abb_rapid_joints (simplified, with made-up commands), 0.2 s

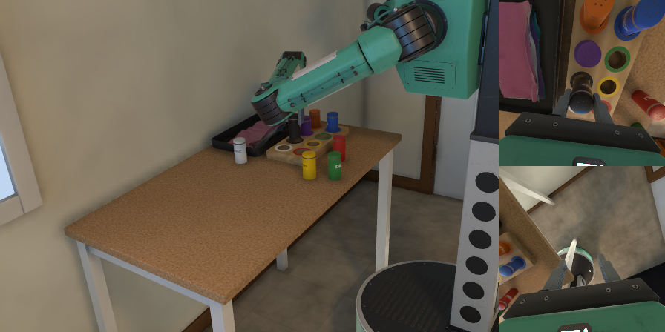R joints 109 78 -124 126 84 -75 -113, 428 -390 203, 1 0 -100, -34 -94 0, 61. L joints 60 21 -75 96 61 -95 -20, 549 38 112, 1 1 -100, -100 0 -1, 42. Torso joints 726. Base. Camera -401 1534 779, 56 -71 -43, -81 -59 -8
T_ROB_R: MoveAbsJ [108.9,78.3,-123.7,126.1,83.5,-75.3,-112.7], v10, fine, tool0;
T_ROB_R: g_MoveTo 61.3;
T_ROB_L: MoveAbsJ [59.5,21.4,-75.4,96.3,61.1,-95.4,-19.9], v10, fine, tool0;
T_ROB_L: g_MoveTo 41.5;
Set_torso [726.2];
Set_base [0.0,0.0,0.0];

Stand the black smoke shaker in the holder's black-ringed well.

T_ROB_L: MoveAbsJ [59.5,21.4,-75.4,96.0,61.1,-95.2,-20.1], v10, fine, tool0;
T_ROB_L: g_MoveTo 36.8;
